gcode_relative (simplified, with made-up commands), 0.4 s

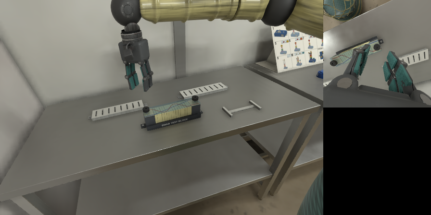R 632 310 203, 0 0 -100, 62 78 0, 45. Base. Camera 95 359 457, 80 -17 -57, -27 -96 -10

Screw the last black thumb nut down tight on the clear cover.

M2
